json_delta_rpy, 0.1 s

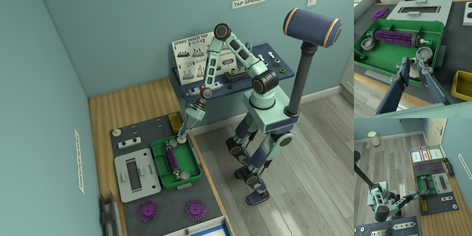R 520 -16 99, 71 41 -58, 50 -87 0, 17. Base. Camera 726 1076 1490, -11 -66 -74, -95 28 -10

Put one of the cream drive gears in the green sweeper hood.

{"arm": {"position": {"x": -0.1, "y": 0.0, "z": -1.4}, "grip": 0.08}}
